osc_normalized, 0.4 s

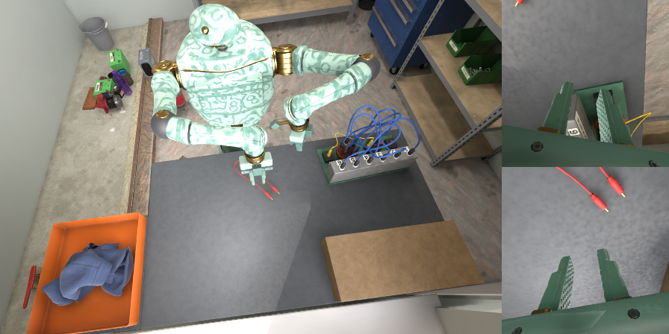R 519 64 165, 28 0 -96, -2 100 0, 28. L 402 245 191, 6 13 -99, -91 41 0, 28. Base. Camera 900 53 1028, -46 -1 -89, 12 99 -7

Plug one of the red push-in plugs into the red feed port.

[-0.021, 0.140, -0.416, 0.070, -0.324, 0.642, 0.48, -0.049, 0.110, -0.379, 0.199, -0.138, -0.430, 0.48, 0.000, 0.000, 0.000]
